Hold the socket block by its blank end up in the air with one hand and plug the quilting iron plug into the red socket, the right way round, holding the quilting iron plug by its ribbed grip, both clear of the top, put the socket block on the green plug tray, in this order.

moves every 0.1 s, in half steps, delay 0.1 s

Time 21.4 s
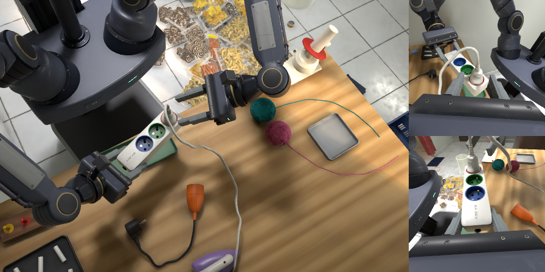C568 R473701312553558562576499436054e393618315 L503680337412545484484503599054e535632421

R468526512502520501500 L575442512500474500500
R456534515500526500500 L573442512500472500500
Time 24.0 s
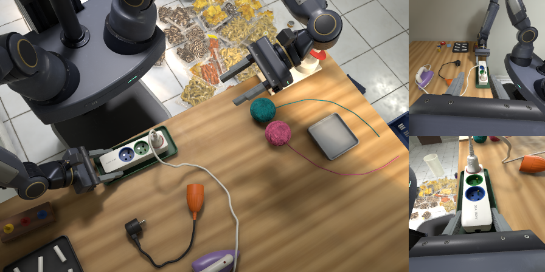C568 R457731318572558538547500411061e384626307 L525664340420545460457504590054e532627430

R483458493
R474440489
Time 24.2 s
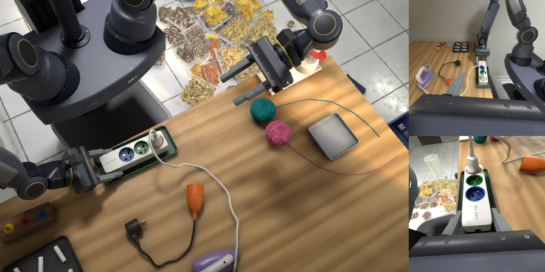C568 R456728317572558538547500411061e382622311 L525664340420545460457504590054e532627430

R469428485
R462418481
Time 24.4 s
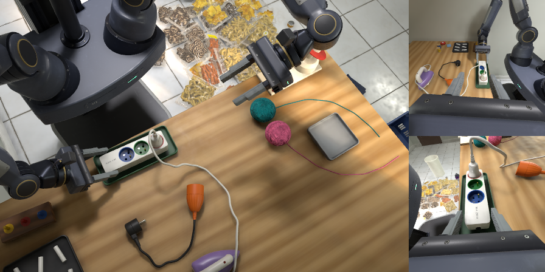C568 R452719315572558538546500411061e380617318 L525664340420545460457504590054e532627430

R460418481
R465432484
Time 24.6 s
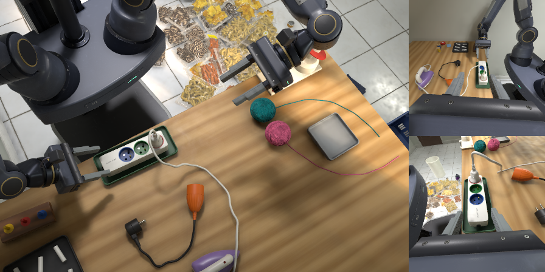C568 R447710313572558538546500411061e377612326 L525664340420545460457504590054e532627430

R474450489
R487474494
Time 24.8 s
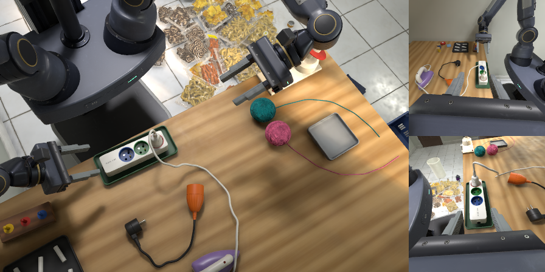C568 R444705312572558538546500411061e375610331 L525664340420545460457504590054e532627430

hold
hold
